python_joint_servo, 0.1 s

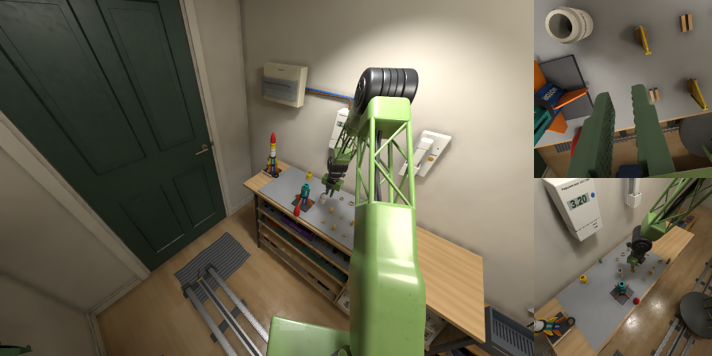R joints 1 49 106 -6 22 37, 859 -18 163, 6 -4 -100, -53 -85 0, 18. Torso joints 819. Base. Camera 24 210 931, 76 14 -63, 18 -98 0
arm.servo_j([0.011, 0.847, 1.858, -0.097, 0.379, 0.638])
arm.gripper.move(0.018)
torso.move(0.819)
base.move(0.000, 0.000, 0.000)

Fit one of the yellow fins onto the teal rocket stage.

arm.servo_j([0.055, 0.890, 1.854, -0.026, 0.386, 0.529])
